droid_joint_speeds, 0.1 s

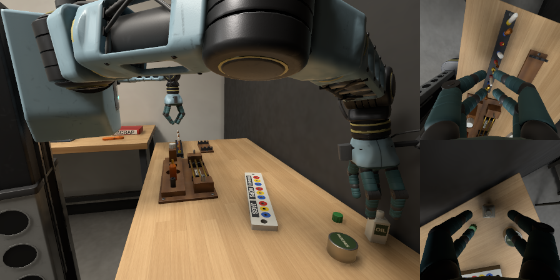R joints 95 60 -108 77 -95 72 -28, 558 -436 88, 15 -13 -98, -69 -73 0, 58, tips 19 -37 132, 19 37 131, -19 37 131, -19 -37 131. L joints 115 86 -113 121 -88 90 35, 384 360 150, 0 0 -100, 100 0 0, 10, tips 19 13 131, 19 -13 130, -19 -13 131, -19 13 131. Torso joints 673. Base. Camera 105 -625 309, 42 87 -25, 90 -43 -1

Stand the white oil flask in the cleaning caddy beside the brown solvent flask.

[-0.05, 0.05, -0.03, 0.12, -0.11, -0.13, 0.03, 0.53, 0.000, 0.054, 0.000, 0.000, -0.049, 0.000, 0.000, -0.048, 0.000, 0.000, 0.048, 0.000, 0.00, -0.01, 0.00, 0.00, 0.00, 0.00, 0.00, 0.91, 0.000, 0.000, 0.000, 0.000, 0.000, 0.000, 0.000, 0.000, 0.000, 0.000, 0.000, 0.000, 0.000, -0.004, 0.002, 0.00]
